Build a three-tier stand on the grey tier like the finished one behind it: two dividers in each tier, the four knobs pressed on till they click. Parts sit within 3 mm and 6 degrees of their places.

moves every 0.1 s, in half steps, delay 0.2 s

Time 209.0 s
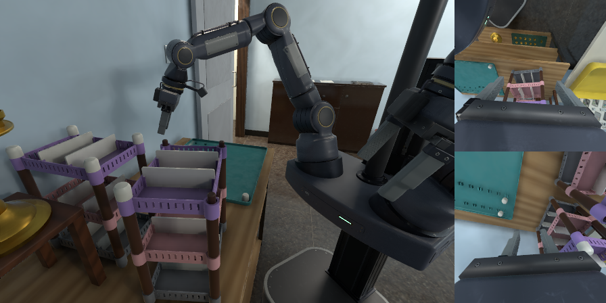C526 R447563413469595497502498400044e532485446 L558545322461591512472500404110e657480327

R477604569500526492500
R481614553500522494500
R486618537498518496500
R491618522498516496500
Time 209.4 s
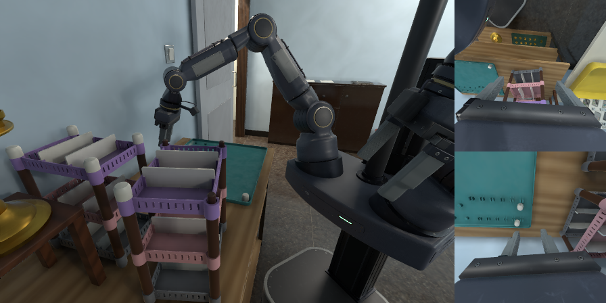C526 R441585430475597503482498402044e521493446 L558545322461591512472500404110e657479327

R495612512500512498500
R498588506 L502500500
R502564502500502500500
R502536500
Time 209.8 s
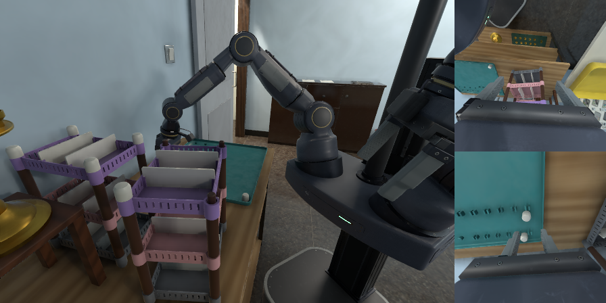C526 R438611435478598504471498404044e510505444 L558545322461591512472500404110e657480327

R500516500
R502506500
hold
hold
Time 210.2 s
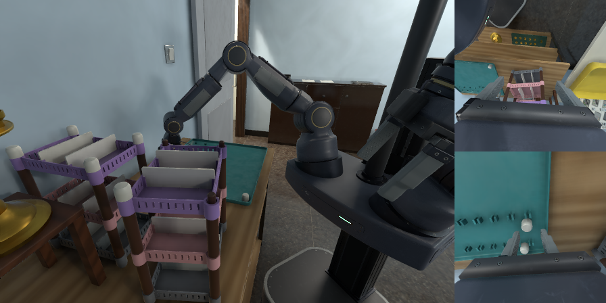C526 R438618435478598504471497404044e507508443 L558545322461591512472500404110e657480327

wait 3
R502498498
hold
hold
R506514506502500498500
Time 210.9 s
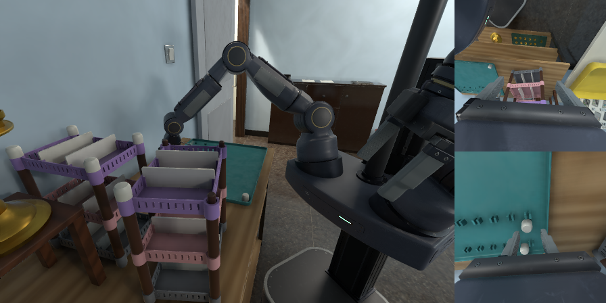C526 R438618434478598504471497404044e507508443 L558545322461591512472500404110e657480327

R510530510504498496500
R508534508
R504526502502500500460
R502514500500500500460
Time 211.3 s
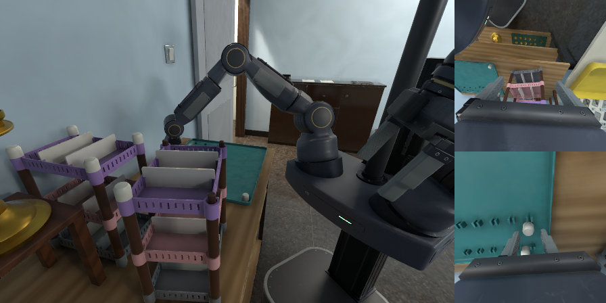C526 R439623435480598505472500404044e505511443 L558545322461591512472500404110e657480327

R502502500500500500460
hold
hold
R502498500500500500469
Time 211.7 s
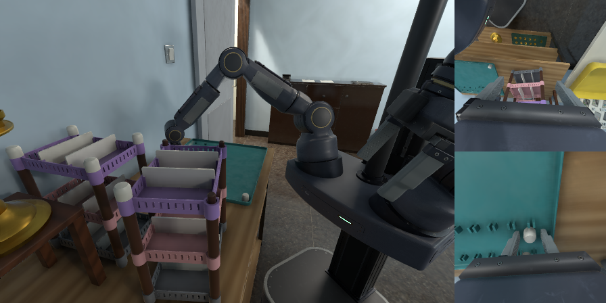C526 R440626436480598506472500404039e505512442 L558545322461591512472500404110e657480327

hold
hold
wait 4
R502474500
R502446500
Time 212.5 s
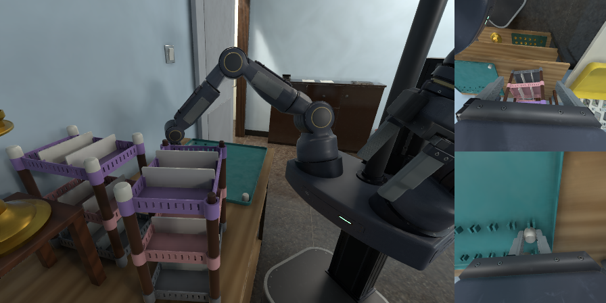C526 R440626436480598506472500404025e505512442 L558545322461591512472500404110e657480327

R510410498500496500500
R522386495500490500500
R537374482500486500500
R553378469500484500500
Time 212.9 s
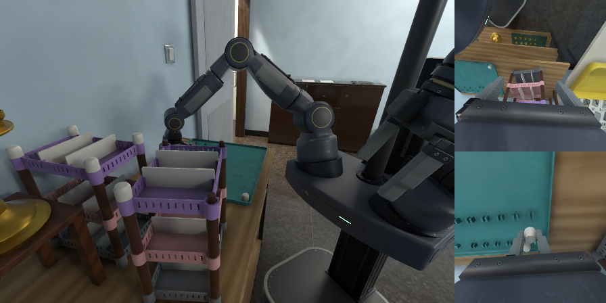C526 R442608435480598505475500403025e513501444 L558545322461591512472500404110e657480327

R562386455500480500500e579438516
R567396441500478498500
R569406429500474498500
R570412419500472500500
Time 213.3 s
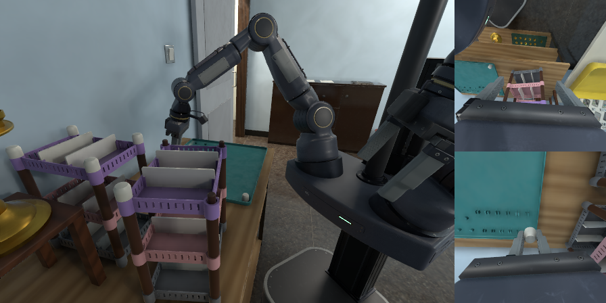C526 R454582426479598502489500401025e531486447 L558545322461591512472500404110e657480327

R570420409500472500500
R569424401500470498500
R563432397500470498500
R559436391500470500500
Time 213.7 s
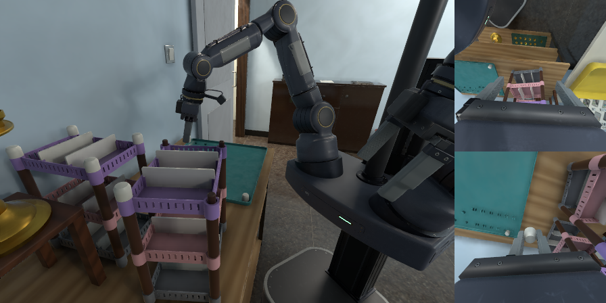C526 R469565406479598498511500401025e543480448 L558545322461591512472500404110e657480327

R556438383500470500500
R550444383500470498500
R546448378500470498500
R542452376500472500500
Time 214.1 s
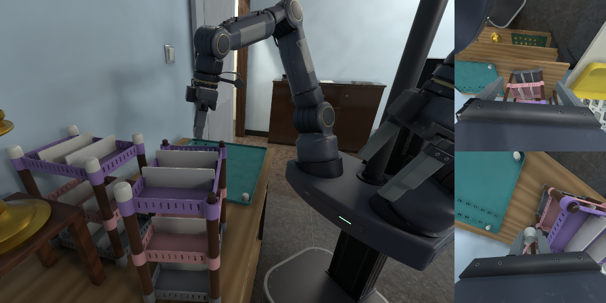C526 R481551382480598494533501406025e543479443 L558545322461591512472500404110e657480327

R540456372498474500500
R534462372498476500500
R528468371500478500500
R522476369500480500500
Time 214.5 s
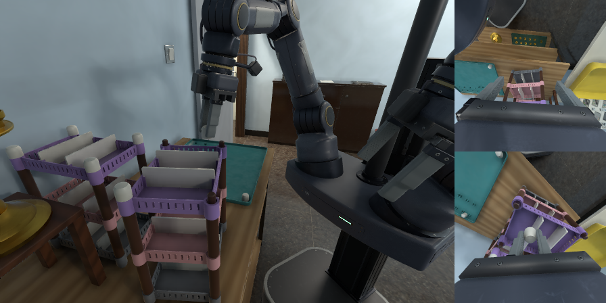C526 R490542353483598490552500414025e537481428 L558545322461591512472500404110e657480327

R516492367498484500500
R508510377498488502500
R504532410498492502500
R500546452
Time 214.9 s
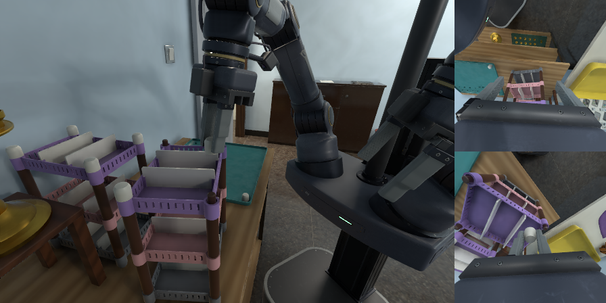C526 R494541322484598488563501422025e532490404 L558545321461591512472500404110e657480327

R497540482
R498524498
R498510504
hold
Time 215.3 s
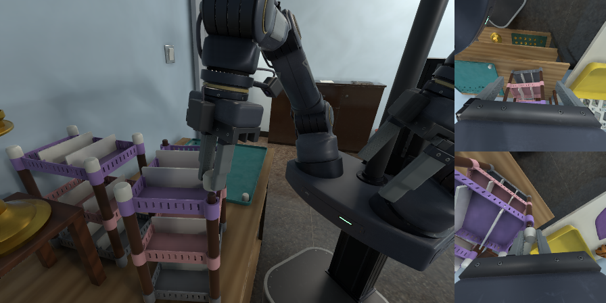C526 R493548317484598487563500422025e531494398 L558545321461591512472500404110e657480327

hold
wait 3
R500498504
Re492504502
hold
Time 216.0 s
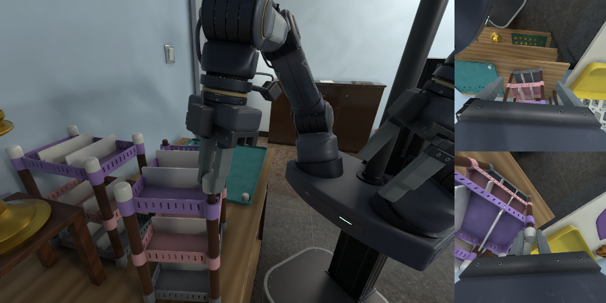C526 R493549318484598487563500422025e531493398 L558545321461591512472500404110e657480327

hold
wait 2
R502502504
R502508504
R500510504
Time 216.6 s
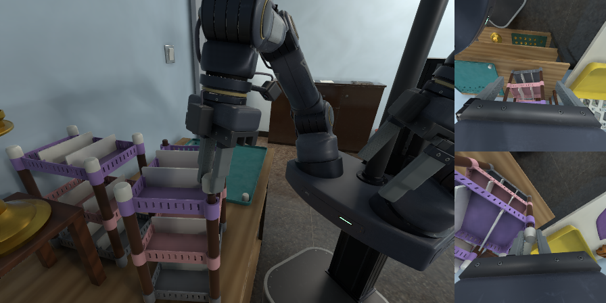C526 R493549318484598487563500422025e530494399 L558545321461591512472500404110e657480327

R500510502
R500510502
R500510502
R502510502
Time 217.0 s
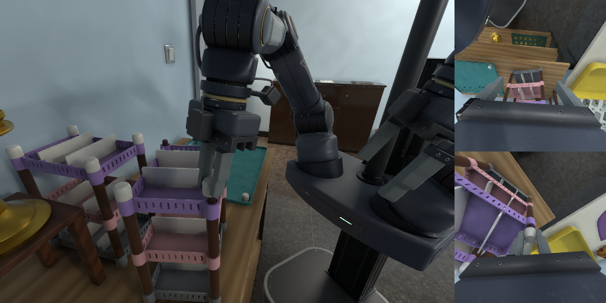C526 R493551318484598487563500422025e530494399 L558545321461591512472500404110e657480327

R502510504
R500510504
R500508502
R502508502
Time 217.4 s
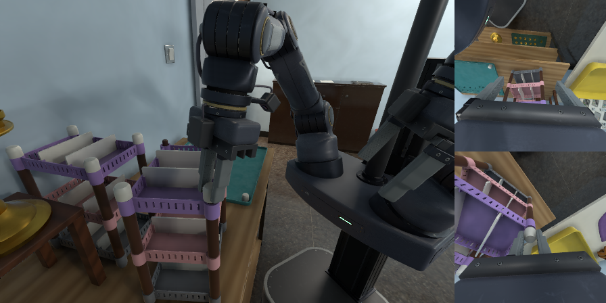C526 R493554318484598487563500422025e529494399 L558545321461591512472500404110e657480327

R502510502
R500514502
R500518502
R500520502
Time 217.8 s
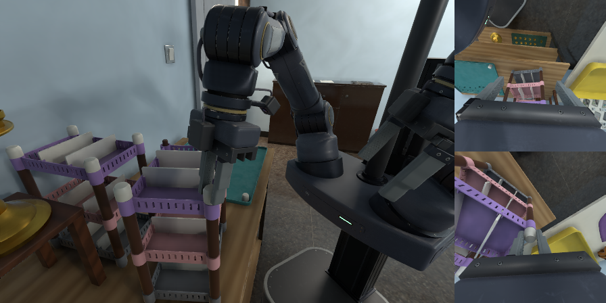C526 R493554318483598487563500422025e529494399 L558545322461591512472500404110e657480327

R500524502
R500526502
R500530502
R500534502
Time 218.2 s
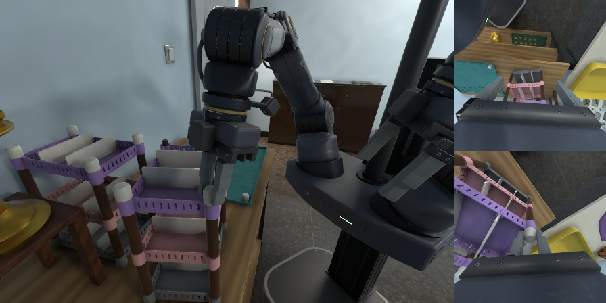C526 R493555318483598486563500422025e529494399 L558545322461591512472500404110e657480327

R498500502502500498500
hold
hold
hold
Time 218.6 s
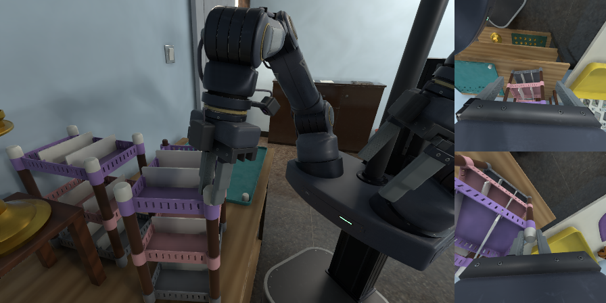C526 R493555318484598487563500422025e529494399 L558546321461591512472500404110e657480327

hold
R502500502
R502500502500500500514
hold
R502500504502500500500
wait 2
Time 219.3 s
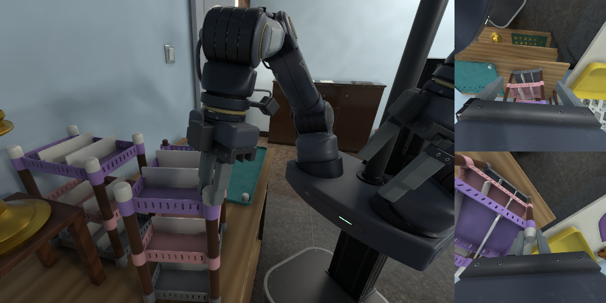C526 R493555318484598487563500422029e529494399 L558545321461591512472500404110e657480327

hold
hold
R502486502
R502466502500500500497
R510458506
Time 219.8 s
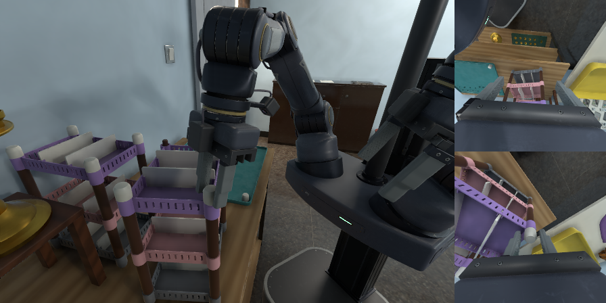C526 R493554318484598488563501422039e530494399 L558545321461591512472500404110e657480327

R525464511498498500510
R545484530498488502500
R569510557498478502500
R574532581496466502500
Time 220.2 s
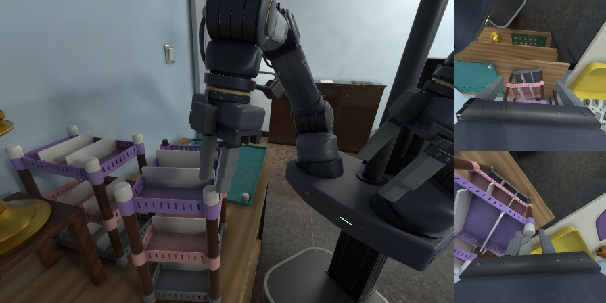C526 R497547319484598487564500423036e532490404 L558545321461591512472500404110e657480327

R569544595494454504500
R559552603492446504487
R551558608492440502500
R541562610490432502500
